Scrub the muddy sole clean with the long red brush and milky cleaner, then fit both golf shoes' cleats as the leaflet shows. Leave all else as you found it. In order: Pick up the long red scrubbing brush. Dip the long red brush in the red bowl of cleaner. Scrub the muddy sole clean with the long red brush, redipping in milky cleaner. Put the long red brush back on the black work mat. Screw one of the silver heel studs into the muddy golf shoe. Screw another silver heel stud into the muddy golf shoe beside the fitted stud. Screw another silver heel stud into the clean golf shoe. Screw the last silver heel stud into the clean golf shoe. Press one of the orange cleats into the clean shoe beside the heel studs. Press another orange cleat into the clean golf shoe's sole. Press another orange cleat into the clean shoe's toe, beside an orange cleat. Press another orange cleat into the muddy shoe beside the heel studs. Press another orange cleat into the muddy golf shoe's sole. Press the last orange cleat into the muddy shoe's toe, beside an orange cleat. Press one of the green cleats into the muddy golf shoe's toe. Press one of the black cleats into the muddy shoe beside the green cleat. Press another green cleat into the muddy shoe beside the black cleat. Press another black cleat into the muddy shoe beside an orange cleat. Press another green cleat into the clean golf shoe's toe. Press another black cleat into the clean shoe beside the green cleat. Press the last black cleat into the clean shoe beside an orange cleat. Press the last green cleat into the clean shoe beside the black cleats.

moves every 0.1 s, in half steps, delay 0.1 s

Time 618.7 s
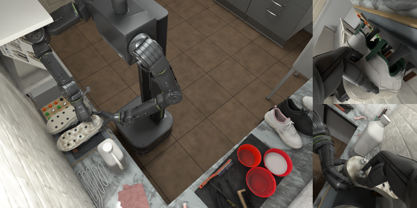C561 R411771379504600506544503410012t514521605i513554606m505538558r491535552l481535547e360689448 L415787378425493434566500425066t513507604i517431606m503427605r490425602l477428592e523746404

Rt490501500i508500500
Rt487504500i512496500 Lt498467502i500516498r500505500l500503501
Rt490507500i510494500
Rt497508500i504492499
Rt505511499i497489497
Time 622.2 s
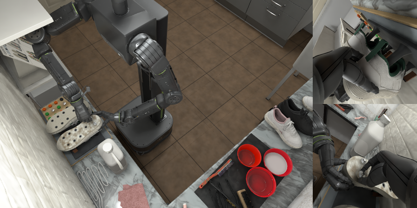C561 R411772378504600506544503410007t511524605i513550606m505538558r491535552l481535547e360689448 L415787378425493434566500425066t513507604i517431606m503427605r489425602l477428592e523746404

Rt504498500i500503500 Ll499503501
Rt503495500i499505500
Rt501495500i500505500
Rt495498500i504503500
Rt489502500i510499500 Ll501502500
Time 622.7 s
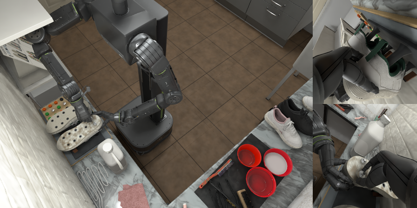C561 R411771379504600506544503410014t513520605i514555606m505538558r491535552l481535547e360689448 L415787378425493434566500425066t513507604i517431606m503427605r489425602l476428593e523746404

Rt487505500i512495500
Rt491507500i509493500
Rt499509500i502491499
Rt506512499i495488497
Rt510513498i493486496
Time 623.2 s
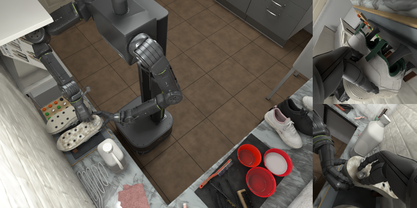C561 R411772379504600506544503410001t502529605i524547605m505538558r491535552l481535547e360689448 L415787378425493434566500425066t513507604i517431606m503427605r489425602l477428592e523746404

Rt511508499i494490497
Rt511507498
Ri495491495
Rt511509497i495490495
hold
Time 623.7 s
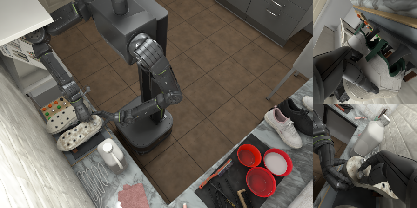C561 R411772378504600506544503410003t506527605i521548606m505538558r491535552l481535547e360689448 L415787378425493434566500425066t513507604i517431606m503427605r489425602l477428592e523746404

Rt511512496i495489495
hold
hold
Rt508514495
Rt504499500i498501500
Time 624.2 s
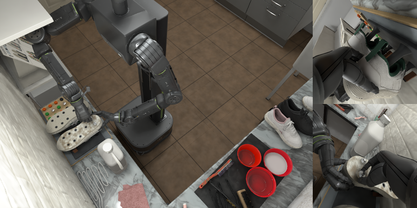C561 R411772378504600506544503410007t511525605i515550606m505538558r491535552l481535547e360689448 L415787378425493434566500425066t513507604i517431606m503427605r489425602l477428592e523746404

Rt503496500i497504500
Rt503496500i498505500
Rt498497500i502503500
Rt491500500i508501500
Rt487504500i512497500
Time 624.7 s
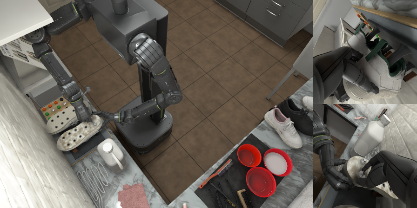C561 R411771379504600506544503410013t511520605i516555606m505538558r491535552l481535547e360689448 L415787378425493434566500425066t513507604i517431606m503427605r489425602l477428592e523746404

Rt488506500i511495500
Rt495508499i504493499
Rt504511499i497489498
Rt510513498i493486496
Rt512508499
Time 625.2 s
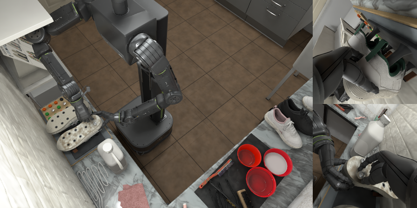C561 R411771379504600506544503410001t503529605i523547606m505538558r491535552l481535547e360689448 L415787378425493434566500425066t513507604i517431606m503427605r489425602l477428592e523746404

Ri495490496
Rt511508499
Rt510508498i495490496
Rt510510497i495490495
Rt511511496i495489495
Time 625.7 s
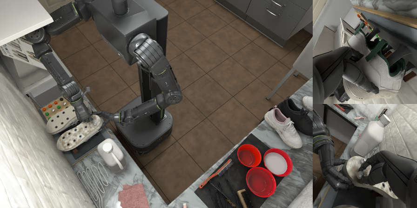C561 R411771378504600506544503410004t506527605i520548606m505538558r491535552l481535547e360689448 L415787378425493434566500425066t512507604i517431606m503427605r489425602l477428592e523746404

Rt511512496
Ri497488496
Rt509514496
Rt505500500i497501500
Rt504497500i499503500
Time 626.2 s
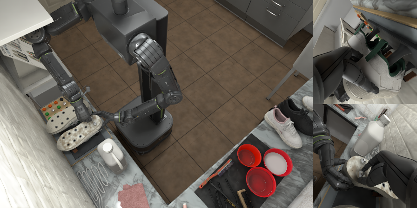C561 R411771378504600506544503410007t512524605i513551606m505538558r491535552l481535547e360689448 L415787378425493434566500425066t513507604i517431606m503427605r489425602l477428592e523746404

Rt503495500i499505500
Rt500497499i500504499
Rt494499499i506502499
Rt488502500i510498500
Rt487505500i512495500
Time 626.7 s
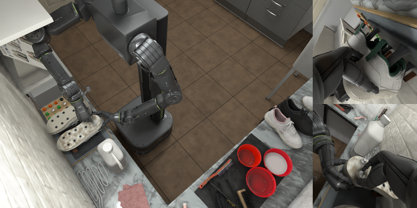C561 R411772379504600506544503410013t509521605i518555606m505538558r491535552l481535547e360689448 L415787378425493434566500425066t513507604i517431606m503427605r489425602l477428592e523746404

Rt492507500i508493500
Rt500510500i500491499
Rt508513499i495487497
Rt510513498i492486495
Rt511507499i495490497
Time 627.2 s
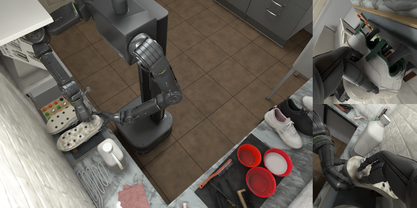C561 R411772378504600506544503410000t503530605i523546606m505538558r491535552l481535547e360689448 L415787378425493434566500425066t513507604i517431606m503427605r489425602l477428592e523746404

Ri495491496
Rt511508498
Rt511509497i495490495
Ri495490495
Rt511511496i495489495
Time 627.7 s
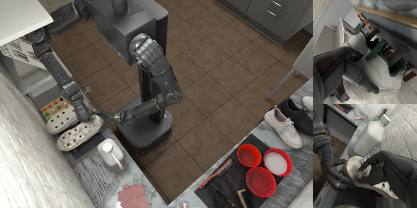C561 R411772378504600506544503410004t506527605i520549606m505538558r491535552l481535547e360689448 L415787378425493434566500425066t513507604i517431606m503427605r489425602l477428592e523746404

Rt511512496i496488495
Rt510513496
hold
Rt504499500i498502500
Rt503496500i498505500
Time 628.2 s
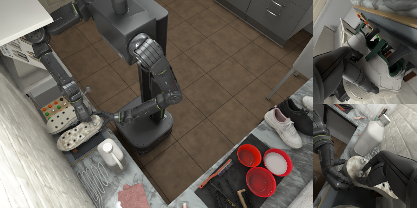C561 R411772378504600506544503410008t512524605i514551606m505538558r491535552l481535547e360689448 L415787378425493434566500425066t513507604i517431606m503427605r489425602l477428592e523746404

Rt502496500i499505500
Rt497497500i504503500
Rt490501500i509500500
Rt487504500i512496500
Rt489507500i509494500
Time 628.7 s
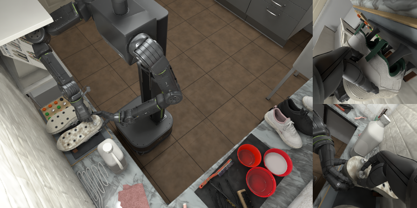C561 R411772379504600506544503410012t506521605i521554606m505538558r491535552l481535547e360689448 L415787378425493434566500425066t513507604i517431606m503427605r489425602l477428592e523746404

Rt497508499i503492499
Rt505512499i496489498
Rt510513498i493486496
Rt511508499i494490497
hold
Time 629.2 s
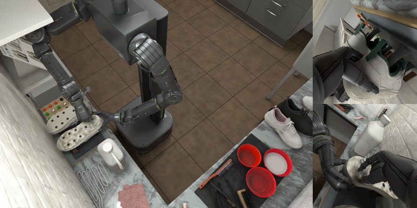C561 R411771379504600506544503410001t503529605i522547606m505538558r491535552l481535547e360689448 L415787378425493434566500425066t513507604i517431606m503427605r489425602l477428592e523746404

Rt511508498
Rt511509497i496490495
Rt511510497
Rt511511496i496489495
Rt511512496i496488495
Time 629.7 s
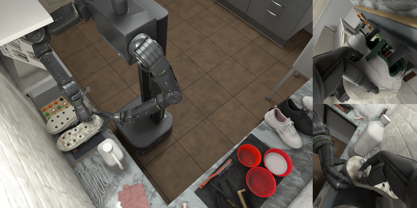C561 R411772378504600506544503410005t507526605i519549606m505538558r491535552l481535547e360689448 L415787378425493434566500425066t513507604i517431606m503427605r489425602l477428592e523746404

Rt510513496
hold
Rt504500500i498501500
Rt504497500i499504500
Rt503496500i499505500
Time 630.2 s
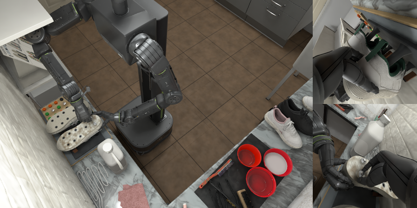C561 R411772379504600506544503410009t512523605i513552606m505538558r491535552l481535547e360689448 L415787378425493434566500425066t513507604i517431606m503427605r489425602l477428592e523746404

R502500502t499497500i501504500
Rt493499500i507501500
Rt487503500i511497500
Rt488506500i512494500
Rt493507499i506493499
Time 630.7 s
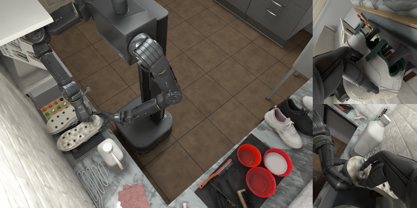C561 R411772379504600506544503410010t503522605i523553606m505538558r491535552l481535547e360689448 L415787378425493434566500425066t513507604i517431606m503427605r489425602l477428592e523746404

Rt502510499i499490498
Rt509513498i494487496
Rt510512498i493487496
Rt511507499i495491497
Ri495491497
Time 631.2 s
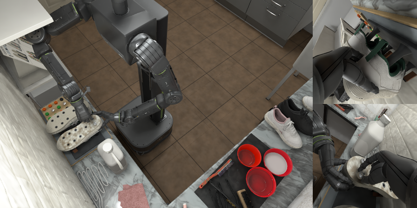C561 R411772379504600506544503410000t503530605i522546606m505538558r491535552l481535547e360689448 L415787378425493434566500425066t513507604i517431606m503427605r489425602l477428592e523746404

Rt511508498i495491496
Rt511509497i495490495
Ri495490495
Rt511512496i496489495
hold
